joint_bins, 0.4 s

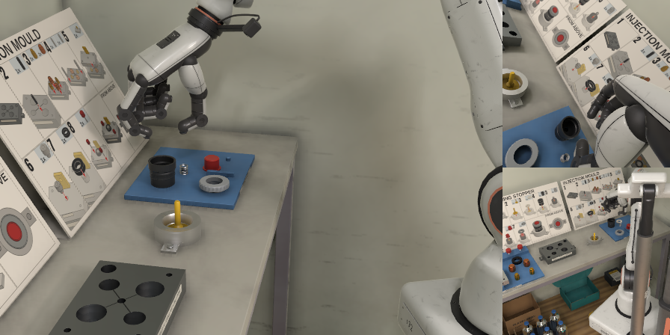R joints 57 23 88 21 72 -108, 499 -435 91, 1 -1 -100, 98 22 1, 26, tips 23 33 155, 23 100 157, 9 62 106, -14 57 94, -30 56 85. Torso joints 364. Camera 579 710 542, -18 -89 -41, -98 19 2

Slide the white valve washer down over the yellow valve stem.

134 168 93 119 146 97 48 128 128 128 128 128 128 128 128 128 128 128 128 128 128 128 128
